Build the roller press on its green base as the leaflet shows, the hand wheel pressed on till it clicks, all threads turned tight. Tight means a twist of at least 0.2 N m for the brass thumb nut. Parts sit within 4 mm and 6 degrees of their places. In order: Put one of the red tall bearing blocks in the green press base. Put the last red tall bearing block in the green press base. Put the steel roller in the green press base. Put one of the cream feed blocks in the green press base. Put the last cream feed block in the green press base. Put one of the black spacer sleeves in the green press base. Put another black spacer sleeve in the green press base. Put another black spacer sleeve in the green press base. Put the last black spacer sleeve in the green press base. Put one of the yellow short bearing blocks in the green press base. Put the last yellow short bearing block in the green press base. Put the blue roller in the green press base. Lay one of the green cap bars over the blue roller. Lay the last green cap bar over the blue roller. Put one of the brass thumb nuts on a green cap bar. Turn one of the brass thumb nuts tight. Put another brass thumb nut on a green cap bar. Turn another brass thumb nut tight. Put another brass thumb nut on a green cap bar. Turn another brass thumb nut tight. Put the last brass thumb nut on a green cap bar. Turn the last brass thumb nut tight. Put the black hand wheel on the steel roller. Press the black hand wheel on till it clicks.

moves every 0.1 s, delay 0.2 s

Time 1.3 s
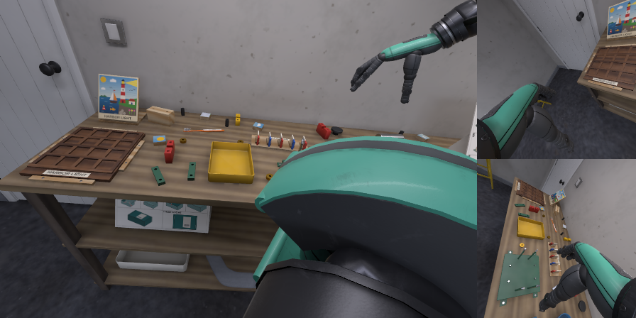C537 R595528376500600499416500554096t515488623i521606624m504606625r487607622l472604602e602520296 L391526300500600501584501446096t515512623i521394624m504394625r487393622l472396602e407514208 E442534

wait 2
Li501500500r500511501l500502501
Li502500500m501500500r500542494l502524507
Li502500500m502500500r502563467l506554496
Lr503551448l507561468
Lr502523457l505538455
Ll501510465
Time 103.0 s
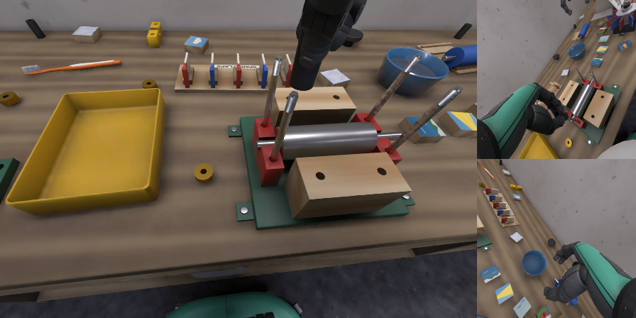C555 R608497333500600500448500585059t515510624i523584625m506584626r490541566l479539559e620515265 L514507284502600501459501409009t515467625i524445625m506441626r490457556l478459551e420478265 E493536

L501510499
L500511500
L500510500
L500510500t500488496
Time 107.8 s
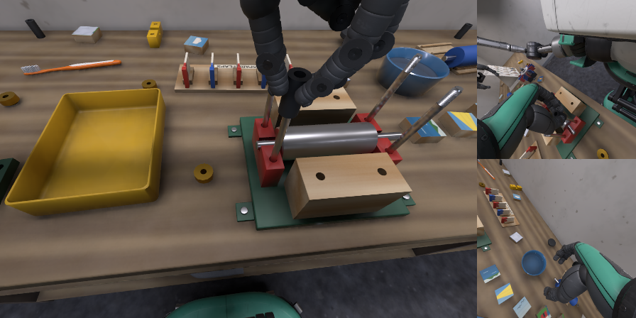C555 R608497333500600500448500585059t515510624i523584625m506584626r490541566l479539559e620515265 L514515284504600499403504524007t516466624i523446625m505441626r490457556l478459551e417509280 E493536

L500506500
hold
hold
hold
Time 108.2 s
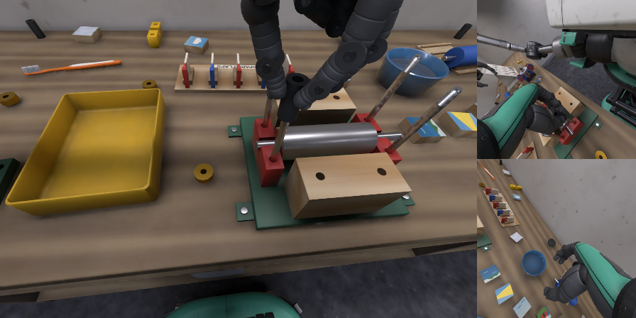C555 R608497333500600500448500585059t515510624i523584625m506584626r490541566l479539559e620515265 L514517285504600495403505523008t516466625i524446625m506441626r490457556l478459551e418510281 E493536

L500508500t499487496i499502499m500510495
L500517499t499485495i499503499m500511495
L499525499501500500500
L499528499t499485495e492512498
L500527500e493511498
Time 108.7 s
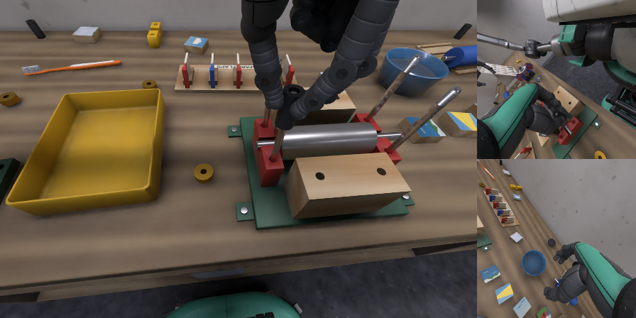C555 R608497333500600500448500585059t515510624i523584625m506584626r490541566l479539559e620515265 L514519285504600495403505523007t516466625i523447625m506441626r490457556l478459551e417512281 E493536

L500523500
L500517499501500500500
L499512499
hold
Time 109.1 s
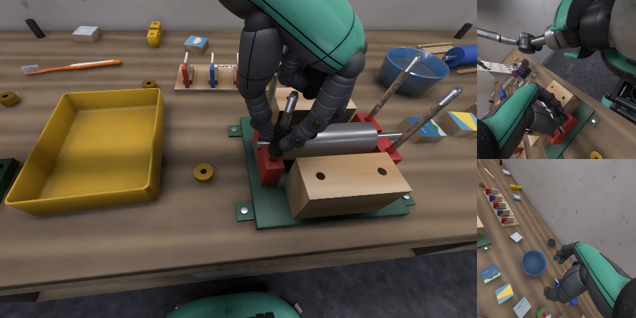C555 R608497333500600500448500585059t515510624i523584625m506584626r490541566l479539559e620515265 L514531285504600496403505523007t516466625i523447625m506441626r490457556l478459551e414517280 E493536

hold
L500501500t499484494i500503499m500513494
Lt499482493i499504498
Lt499485495m499511495
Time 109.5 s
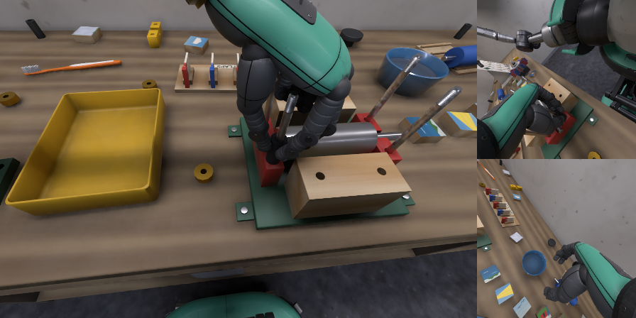C555 R608497333500600500448500585059t515510624i523584625m506584626r490541566l479539559e620515265 L514534284504600497403505523007t516466624i523447625m506441626r490457556l478459551e413519280 E493536

Lt500495499i500501500m499504499
Lt500501500i500499500m499500500
Lt500501500i500498500m500499500
Lt500502500i500497500m500498500
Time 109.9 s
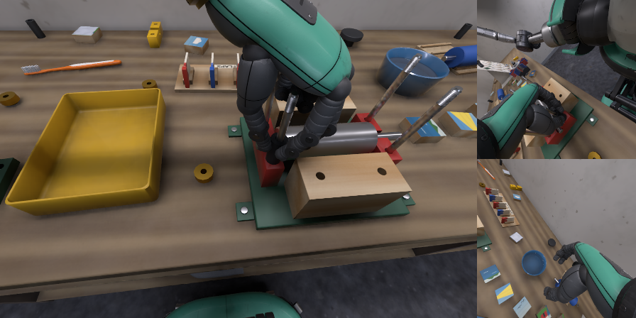C555 R608497333500600500448500585059t515510624i523584625m506584626r490541566l479539559e620515265 L514534284504600497403505523007t516466624i523447625m506441626r490457556l478459551e413519280 E493536

Lt500502500i500497501m500498500
Lt500505500i500492501m500495500r500501501l500501501
Lt500508500i500488500m500492499r501503503l501502503
Lt500505500m500494499r500502506l501502505
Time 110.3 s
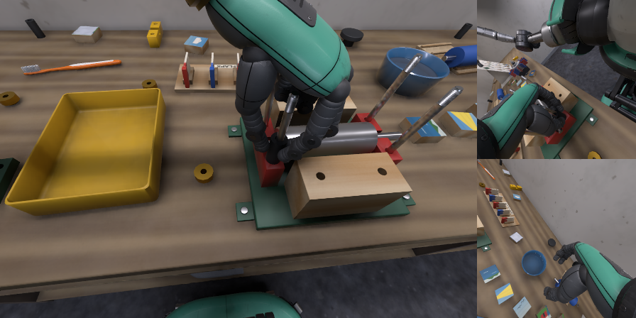C555 R608497333500600500448500585059t515510624i523584625m506584626r490541566l479539559e620515265 L514534284504600497403504523013t516469625i524443625m506438626r490457556l478459551e413519280 E493536

Lr500501504
Lr500500503
Lr500500502l500500502
Lr500500502
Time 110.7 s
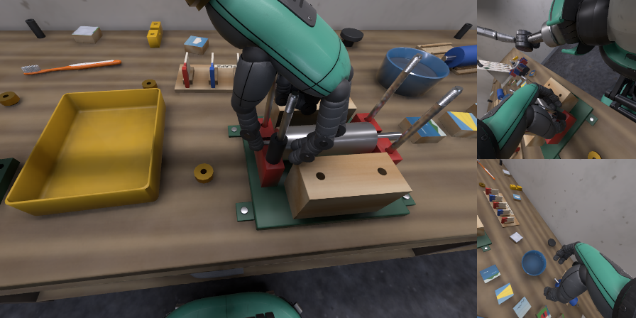C555 R608497333500600500448500585059t515510624i523584625m506584626r490541566l479539559e620515265 L514534284504600497403504523028t516475625i524433625m506432625r490460561l478461555e413519280 E493536

Lr500500502l500500502
L500498500r500500502
L500490500r500500502l501500502
L500479500r500500502
L500467500
L499457500e509476501
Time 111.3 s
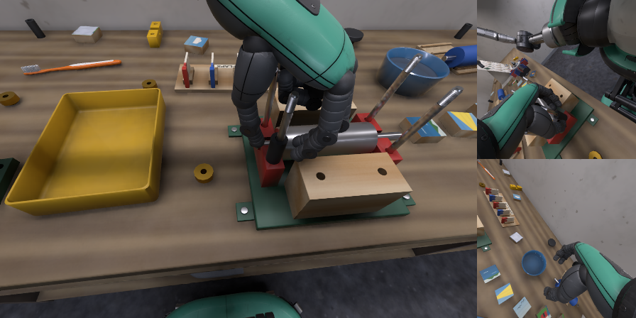C555 R608497333500600500448500585059t515510624i523584625m506584626r490541566l479539559e620515265 L514532284504600497403504524028t516475625i524432625m506431625r490460565l479461559e414518280 E493536

L495448504499496500500e507471498
L488446509498491500500e501472494
L473459519497482500500
L460478529496473499500
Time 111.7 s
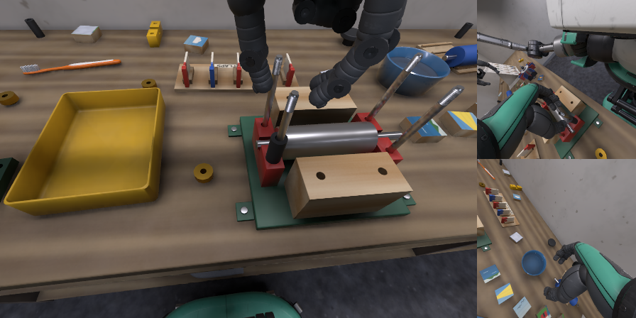C555 R608497333500600500448500585059t515510624i523584625m506584626r490541566l479539559e619515265 L512513286504600497402505520028t516475625i524432625m506431625r490460566l479461559e417509280 E493536

L451492536495467499500
L450498537495466499500
L451500537495466499500e468502475
L452501536495466499500e472500475
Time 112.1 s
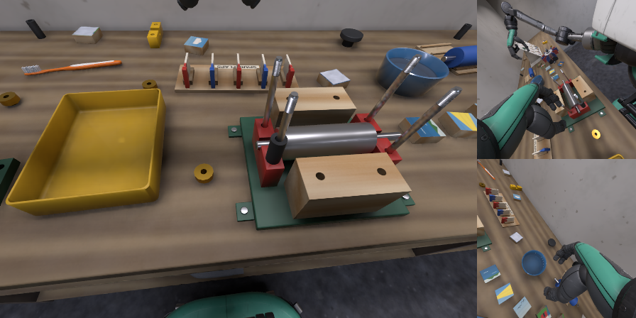C555 R608497333500600500448500585059t515510624i523584625m506584626r490541566l479539559e620515265 L499505296507600493401506487028t516475625i524432625m506431625r490460566l479461559e407506274 E493536

L452500536495466499500e477499477
L452500536495466499500e482499480
L452500536496466498500e485499482
L451500535497466497500e487501484
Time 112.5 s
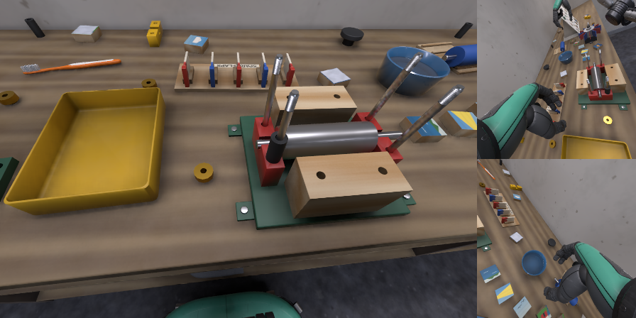C555 R608497333500600500448500585059t515510624i523584625m506584626r490541566l479539559e620515265 L479504311514599490419505442028t516475625i524432625m506431625r490460566l479461559e395506264 E493536

L451500535498466496500e488501485
L451500536499466496500e491500487
L452500535499466496500e493499490
L452501534499466496500e496499493
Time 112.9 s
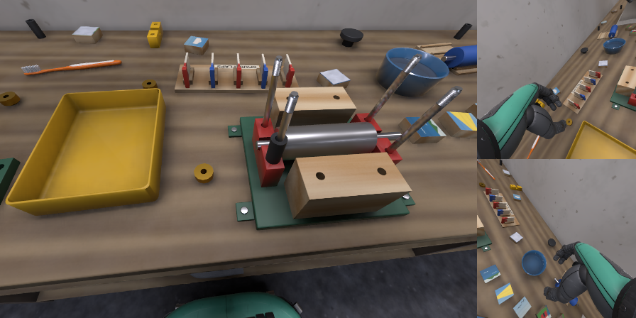C555 R608497333500600500448500585059t515510624i523584625m506584626r490541566l479539559e620515265 L457505328524597494461504408028t516475625i524432625m506431625r490460566l479461559e390506257 E493536

L452500534500466495500e498498496
L452503535500466495500e500499500
L453506536500466496500e502500503
L454510535501466496500e504499505
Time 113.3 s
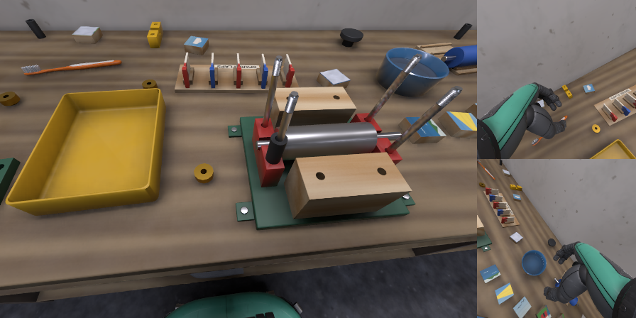C555 R608497333500600500448500585059t515510624i523584625m506584626r490541566l479539559e620515265 L437505343532595506509503400028t516475625i524432625m506431625r490460566l479461559e388506253 E493536

L455517534502466496500e502501506
L455522534503466497500
L456528533503467497500
L458532532504468497500
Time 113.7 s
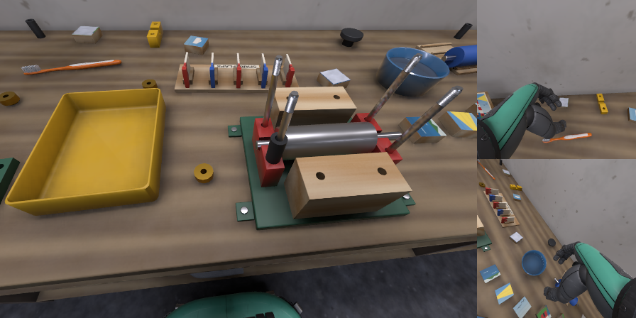C555 R608497333500600500448500585059t515510624i523584625m506584626r490541566l479539559e620515265 L417510357532592522554502416028t516475625i524432625m506431625r490460566l479461559e389506255 E493536

L459534532504469498500
L460534532504469498500
L462533531504470498500
L465532529504472498500
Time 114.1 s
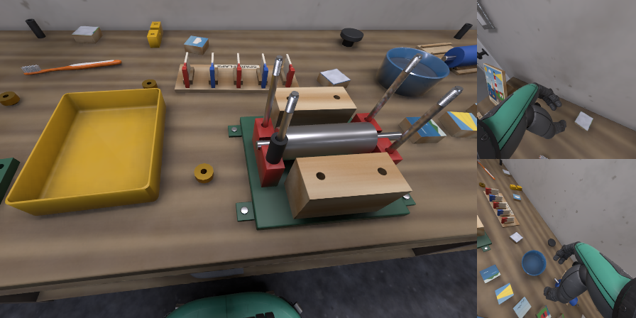C555 R608497333500600500448500585059t515510624i523584625m506584626r490541566l479539559e620515265 L399522371522589539586501448028t516475625i524432625m506431625r490460566l479461559e392509260 E493536

L474525523503478499500t499500500e525503524
L484517516502485500500
L493507508
L499503502501498500500
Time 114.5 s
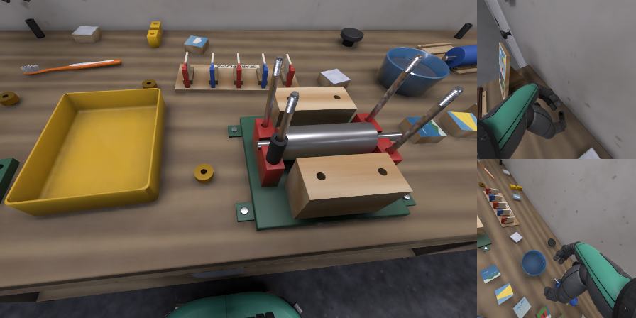C555 R608497333500600500448500585059t515510624i523584625m506584626r490541566l479539559e620515265 L384533382509587548598500481028t515475625i524432625m506431625r490460566l479461559e401512270 E493536

L500500500
hold
hold
hold
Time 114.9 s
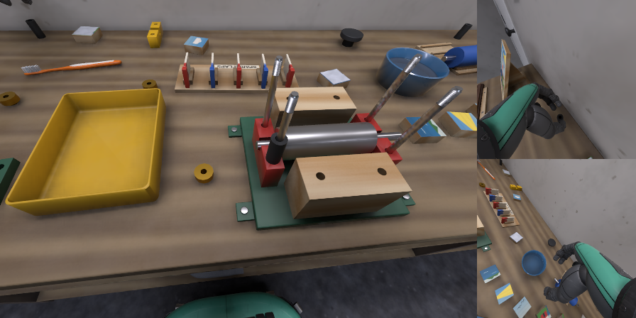C555 R608497333500600500448500585059t515510624i523584625m506584626r490541566l479539559e620515265 L383535384508586550599500485028t515475625i524432625m506431625r490460566l479461559e403512272 E493536

hold
L499508501t500502500i500497501m500498500
L497516503
L495523503i500498500
L497524502
L498521500
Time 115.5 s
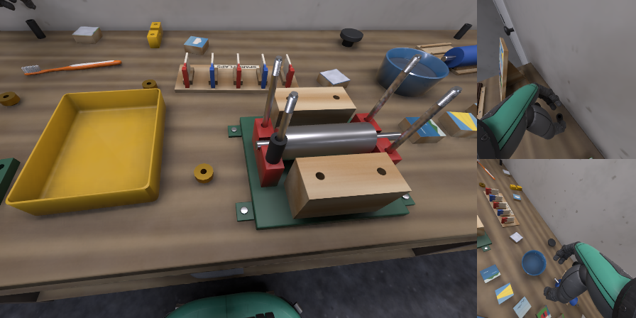C555 R608497333500600500448500585059t515510624i523584625m506584626r490541566l479539559e620515265 L383538384508586550599500485031t515476625i524430626m506430626r490460566l479461559e403513273 E493536

L500517500
L500510499
hold
hold
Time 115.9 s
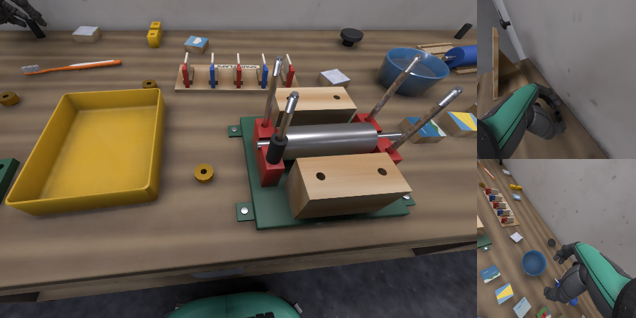C555 R608497333500600500448500585059t515510624i523584625m506584626r490541566l479539559e620515265 L382547385508586550599500485032t515477625i524430625m506429626r490460566l479461559e402517272 E493536

hold
hold
L500498500t500496500i500502500m500503500
L499497499t500494500i500504500m500505500
L499497499t500494500i500504500m500505500
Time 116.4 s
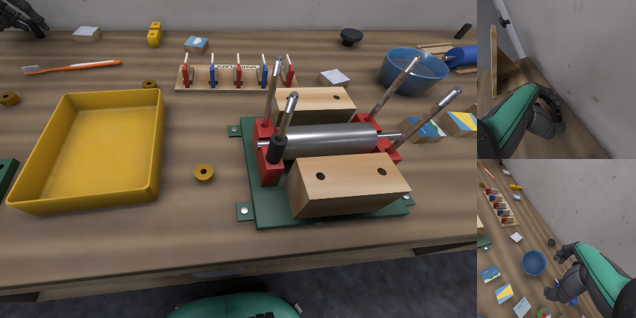C555 R608497333500600500448500585059t515510624i523584625m506584626r490541566l479539559e620515265 L382548385508586550599500485032t515477625i524430625m506429626r490460566l479461559e402518272 E493536

Lt500494500i500505500m500506500
Lt500495500i500505500m500506500
Lt500495500i500505500m500506500
Lt500495500i500505500m500506500
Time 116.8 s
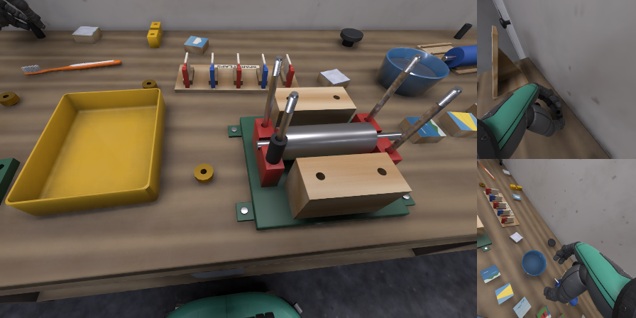C555 R608497333500600500448500585059t515510624i523584625m506584626r490541566l479539559e620515265 L381547385508586550599500485019t515469625i524435625m506436626r490460566l479461559e402518272 E493536

Lt500499499i500505500m500501499
Lt500500499i500505500
Lt500494498i500501499m500503498
Lt501488497i499502498m500506498r500500498l500500498
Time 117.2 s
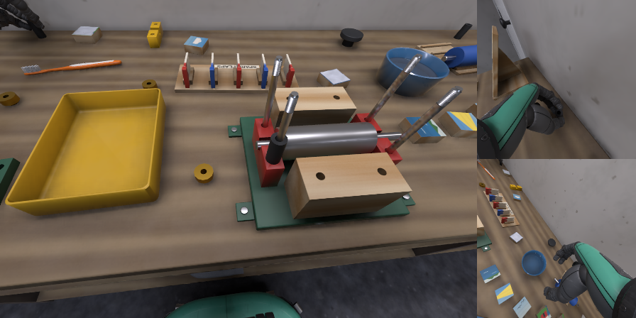C555 R608497333500600500448500585059t515510624i523584625m506584626r490541566l479539559e620515265 L381547385508586550599500485013t515467625i524440626m506440626r490460566l479461559e402518272 E493536

L500498500t501490498i499501499m500505499r500500497
L500491500t501491498i499503499l501500497
L502482499t501491498i499504499m500505498r500500497
L507474495500502500500m500506498r500500497l501499497
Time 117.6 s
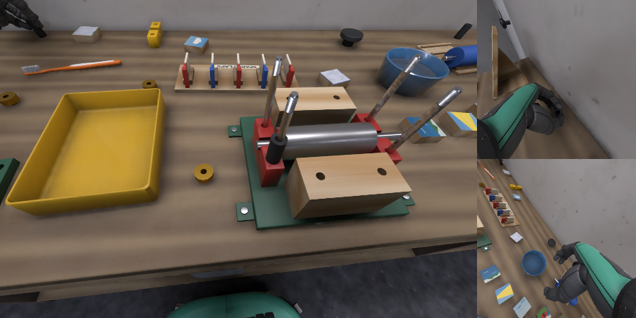C555 R608497333500600500448500585059t515510624i523584625m506584626r490541566l479539559e620515265 L381547385508586550599500485011t515466624i524439625m506440625r490460564l479461558e402518272 E493536

L514470490500506500500e490486489
L526468481500512500500t500491497r500500497l500500498
L537470474500516500500l500500498
L544474469500519500500t499489497i500505499r500499497l500500498
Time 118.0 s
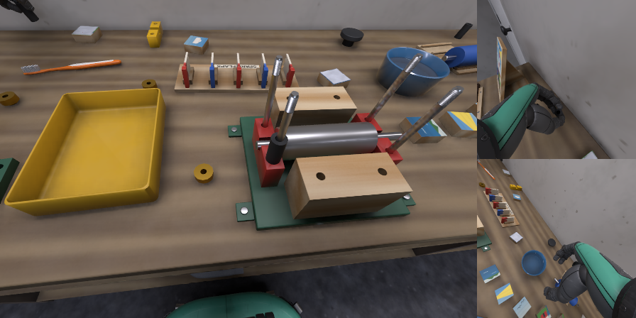C555 R608497333500600500448500585059t515510624i523584625m506584626r490541566l479539559e620515265 L386536382510586549598500480011t516466625i523439625m506441626r490460561l479460555e401514270 E493536

L548479467500521500500m499507497l500499498
L550483466499522499500t500488496i499506498
L550486466499522499500i499505498r499499499l500499499e485497478
L550488466499522499500l500499499
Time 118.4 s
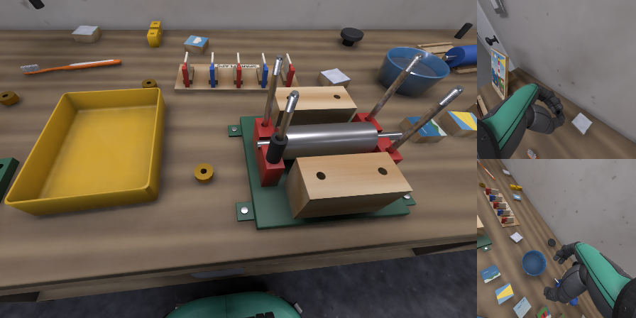C555 R608497333500600500448500585059t515510624i523584625m506584626r490541566l479539559e620515265 L405526369522586545589501454010t515465625i524440625m506441626r490459557l479460552e391511260 E493536

L551489466500522500500
L552489466500522500500r500499499
L551488467499522499500
L551488467499522499500t500489497m500508496r500498499
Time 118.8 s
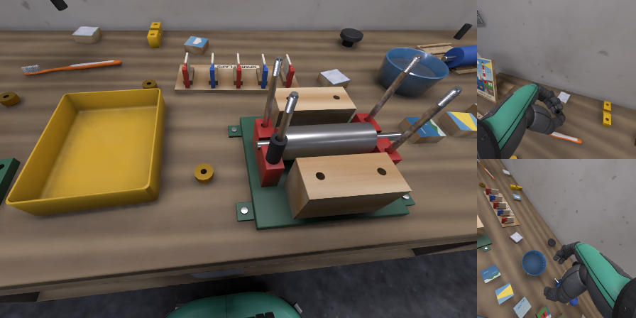C555 R608497333500600500448500585059t515510624i523584625m506584626r490541566l479539559e620515265 L426522355534587536571501430009t516465624i524440625m505441626r490458557l478459551e386511252 E493536

L552488467499522499500e499496497
L552488466500522499500e501493499
L552487467500522499500
L552488467500522500500
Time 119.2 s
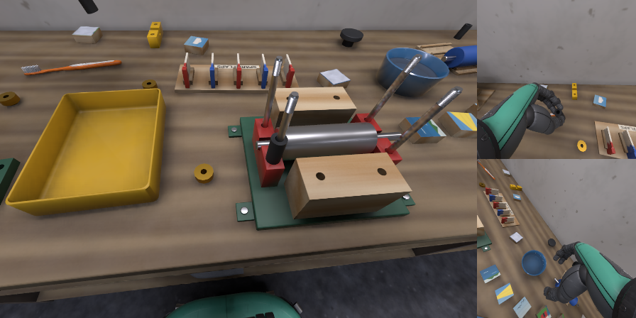C555 R608497333500600500448500585059t515510624i523584625m506584626r490541566l479539559e620515265 L447518341544587524547500412009t515465625i524441625m506441626r490457556l478459551e384511250 E493536

L553488467499522500500
L553488467499522499500
L552488467500522499500e511491514
L552488467500522499500e513490515
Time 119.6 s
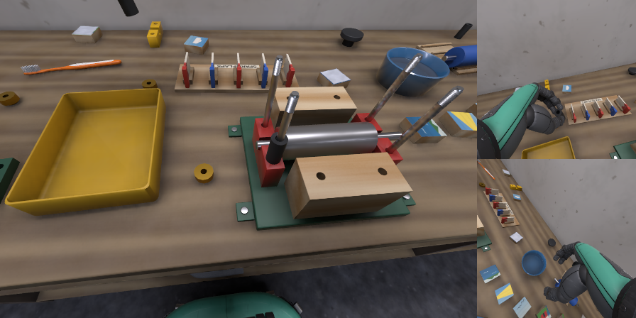C555 R608497333500600500448500585059t515510624i523584625m506584626r490541566l479539559e620515265 L466513328548587511522501402009t515465625i524441625m506441626r490457556l478459551e386508252 E493536

L553487466500521499500e517489517
L553488467500521499500
L552489468500521499500
L549489470499520500500t499489496i499504499m500508496
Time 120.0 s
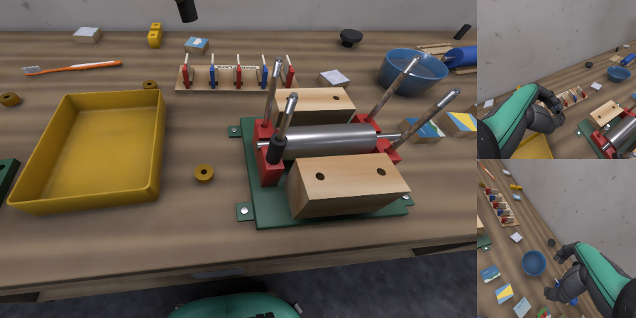C555 R608497333500600500448500585059t515510624i523584625m506584626r490541566l479539559e620515265 L488509314550587496492501400009t515465625i524441625m506441626r490457556l478459551e392505258 E493536

L543492473499518500500
L528502481500512499500t498491497i499503499
L512512491t498492498m500507497e502503503
L502511498500501499500
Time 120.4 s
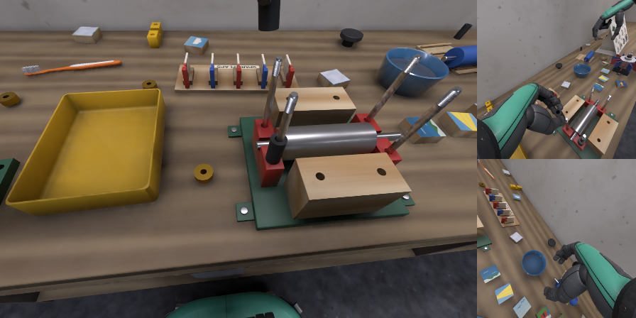C555 R608497333500600500448500585059t515510624i523584625m506584626r490541566l479539559e619515265 L509505299546587481462500407010t515465624i524441625m506441625r490457556l478459551e402501268 E493536

Lt499490498
Lt500490497i500502500
hold
hold
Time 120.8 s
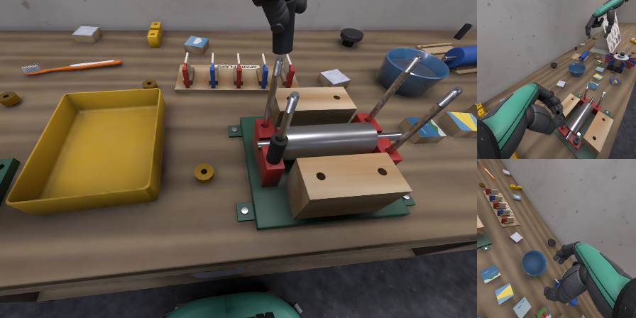C555 R608497333500600500448500585059t515510624i523584625m506584626r490541566l479539559e620515265 L511508298546586480460500408010t514466625i524441625m506441625r490457556l478459551e402502268 E493536

L501500500502500503500
L502500501504501506500
L504499501505501508500
L504499501506501509500i499504498m500508496
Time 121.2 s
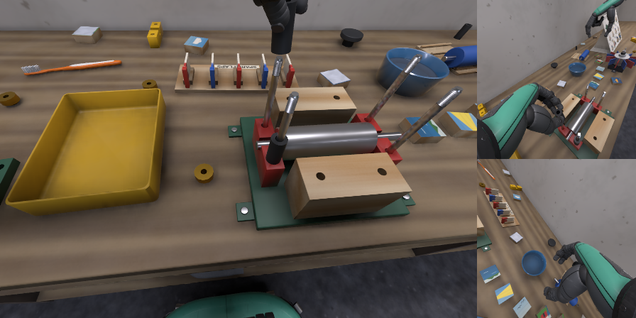C555 R608497333500600500448500585059t515510624i523584625m506584626r490541566l479539559e620515265 L511508298544588482460501408010t515465625i524440626m506441626r490457556l478459551e403502268 E493536

L504500500506501508500
L503500500505500507500t500490497i499503499
Lt500489497
hold
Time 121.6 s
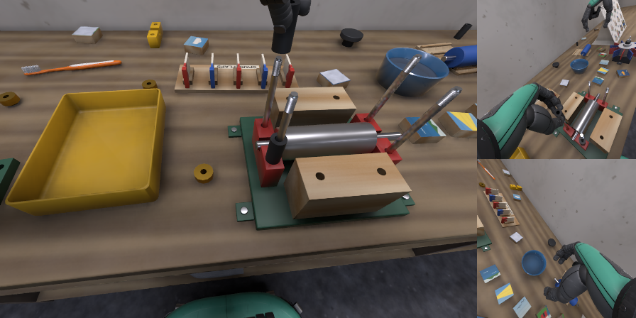C555 R608497333500600500448500585059t515510624i523584625m506584626r490541566l479539559e620515265 L512509299533594488458503409010t515466625i524441625m506441625r490457556l478459551e407497270 E493536

hold
L500504499502500500500
L500509498503500500500
L500513498
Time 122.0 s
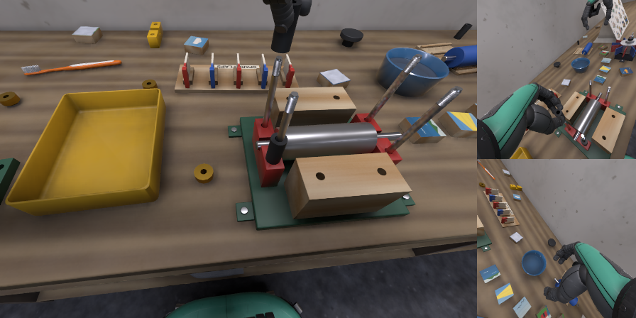C555 R608497333500600500448500585059t515510624i523584625m506584626r490541566l479539559e620515265 L512509299531594490459504409010t515466625i524441625m506441625r490457556l478459551e408496270 E493536

L500513499
L500513500
L500511500
L500506499
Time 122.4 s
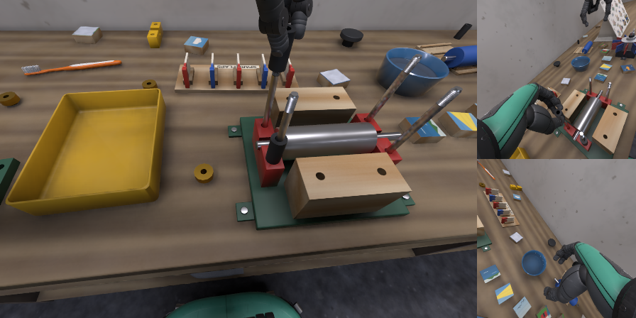C555 R608497333500600500448500585059t515510624i523584625m506584626r490541566l479539559e620515265 L512514299531595492459506409010t515466625i524441625m506441625r490457556l478459551e407498270 E493536

hold
hold
hold
L500508500t500485495i499506498m500511495
L500517500t500482494i499507498m499512494e495505499
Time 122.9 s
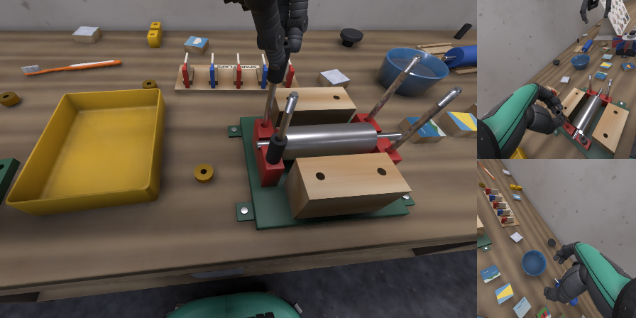C555 R608497333500600500448500585059t515510624i523584625m506584626r490541566l479539559e620515265 L512516299531595492459506409010t515466625i524441625m506441625r490457556l478459551e406499270 E493536

L500525500e494507499
L500528499
L500528499t500485495i499505498m500511494
L500524500t500487496i499504499
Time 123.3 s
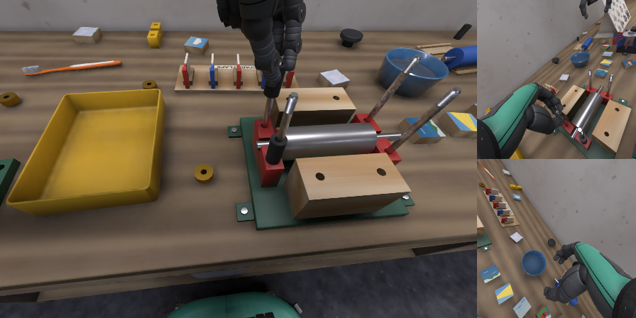C555 R608497333500600500448500585059t515510624i523584625m506584626r490541566l479539559e620515265 L512522299531595492459506409009t515465625i524441625m505441625r490457556l478459551e405501270 E493536

L500517500
L500511499
L500505499i499504498m500510495
hold
